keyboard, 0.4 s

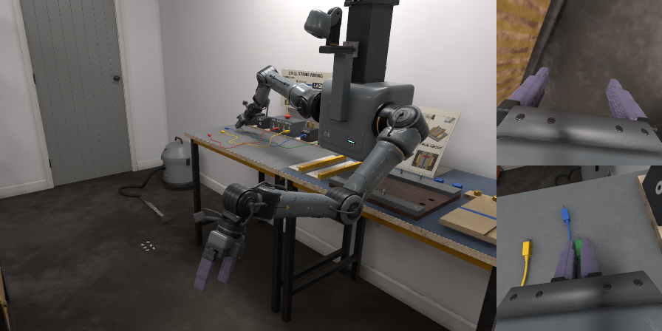R -62 490 2230, -50 63 60, 77 0 64, 12. L -85 545 731, -32 91 -27, 45 40 80, 94. Base. Camera 527, 0 32 95, 100 0 0

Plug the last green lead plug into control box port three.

R> d22 r33 s31 e11 j2 x12
